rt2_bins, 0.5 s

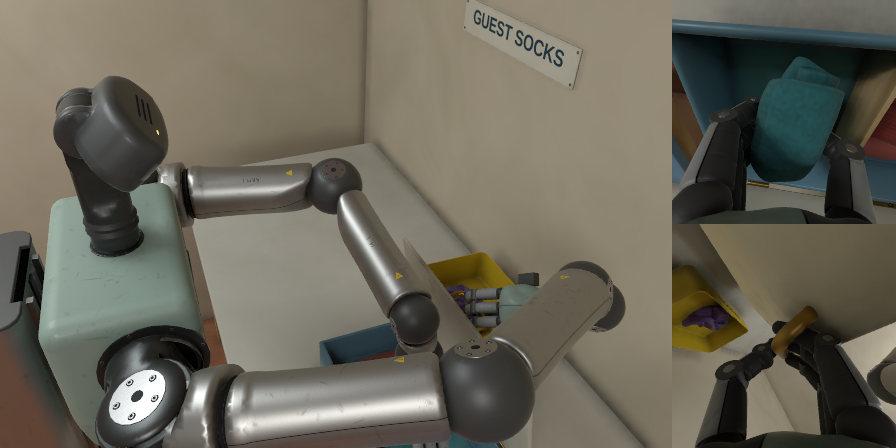R 608 -58 300, -33 72 -61, -88 0 47, 2, tips 0 -11 145, 23 -3 143, 0 8 146, -23 7 146. L 468 -161 93, 5 -11 -99, 0 99 -11, 22, tips 0 25 145, 23 -14 147, 0 -14 147, -23 -13 147. Base. Camera 135 -660 1017, 27 77 -58, 94 -34 -1

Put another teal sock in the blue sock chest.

0 128 128 128 128 128 128 255 128 128 128 128 128 128 128 128 128 128 128 128 130 127 87 127 127 128 216 128 128 128 128 128 128 128 128 128 128 128 128 128 128 128
